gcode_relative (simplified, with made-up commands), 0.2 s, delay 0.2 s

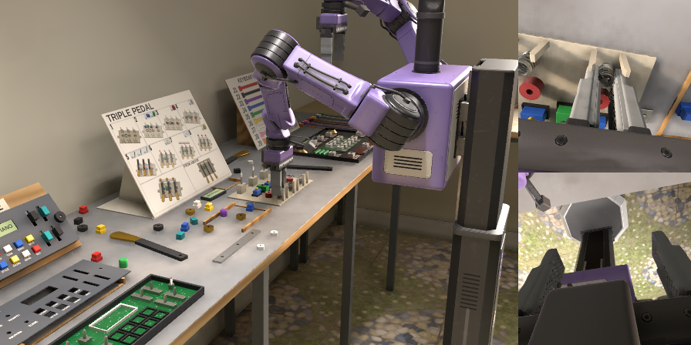R 333 -131 386, 0 0 -100, 0 -100 0, 94. L 431 18 30, 0 0 -100, 2 100 0, 15. Base. Camera -233 1546 597, 41 -86 -30, -90 -43 0

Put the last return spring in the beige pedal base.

T2 G91 G1 X0.0 Y0.0 Z0.0 A0.0 B0.0 C0.0 S29.6
